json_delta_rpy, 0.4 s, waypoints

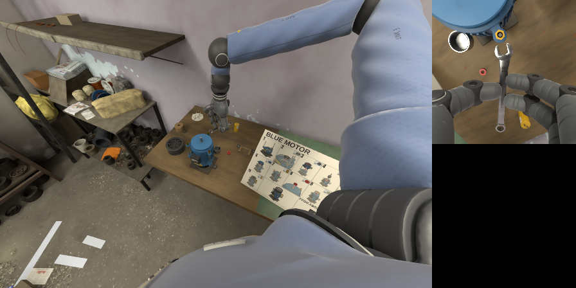R 665 -242 174, 1 0 -100, 99 16 1, 3, tips 0 -14 159, 15 11 160, -15 11 161. Base. Head -20 49. Camera 130 -33 709, 61 -22 -76, -34 -94 0

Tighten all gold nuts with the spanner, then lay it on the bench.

{"arm": {"position": {"x": 3.5, "y": 1.6, "z": -0.1}, "rotation": {"roll": -0.4, "pitch": 0.2, "yaw": 3.8}, "grip": 0.00, "thumb": {"thumb_x": 0.0, "thumb_y": 3.0, "thumb_z": -1.9}, "index": {"index_x": 0.0, "index_y": -3.8, "index_z": -1.9}, "middle": {"middle_x": 0.0, "middle_y": -2.2, "middle_z": -1.0}}, "head": {"pan": 0.1, "tilt": -0.1}}
